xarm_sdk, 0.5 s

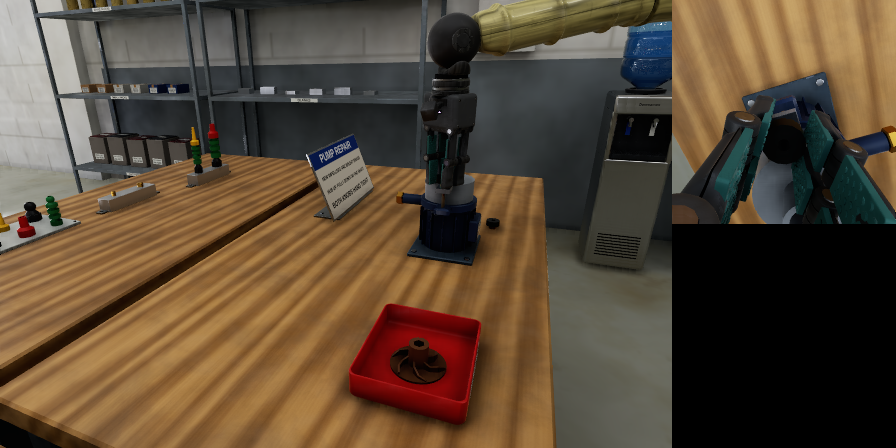R 694 -312 176, 0 0 -100, 88 -48 0, 26. Camera 491 471 390, 46 -81 -36, -88 -48 -3
arm.set_servo_cartesian([694.1, -311.9, 175.9, -180.0, 0.2, 61.2])
arm.set_gripper_position(197)

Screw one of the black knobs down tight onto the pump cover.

arm.set_servo_cartesian([693.4, -312.6, 176.0, -180.1, 0.6, 103.2])
arm.set_gripper_position(274)
